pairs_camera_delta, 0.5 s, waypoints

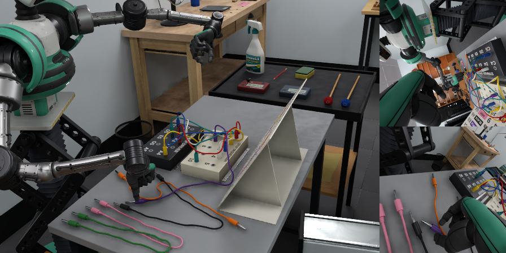R -155 196 1181, 1 89 46, -5 -46 88, 7, tips 15 31 125, 16 63 126, 6 43 75, -10 40 66, -22 39 60. L 58 -248 1506, 27 77 -58, 96 -17 21, 8, tips 15 -30 124, 15 -63 125, 6 -43 74, -10 -40 66, -22 -39 59. Base. Camera 1550, -7 -89 -46

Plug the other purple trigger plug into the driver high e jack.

R: position x=-14 y=+21 z=+17 rotation rx=-0.2 ry=+0.2 rz=-0.3 thumb thumb_x=+0 thumb_y=+0 thumb_z=+0 index index_x=+0 index_y=+0 index_z=+0 middle middle_x=+0 middle_y=+0 middle_z=+0 ring ring_x=+0 ring_y=+0 ring_z=+0 little little_x=+0 little_y=+1 little_z=-1 | L: position x=-1 y=+0 z=-1 rotation rx=-0.3 ry=-0.1 rz=+0.3 grip=+1 thumb thumb_x=+0 thumb_y=+0 thumb_z=+0 index index_x=+0 index_y=+0 index_z=+1 middle middle_x=+0 middle_y=+0 middle_z=+0 ring ring_x=+0 ring_y=-1 ring_z=-2 little little_x=+1 little_y=-1 little_z=-1 | base forward=+0 left=+1 turn_left=+0.0
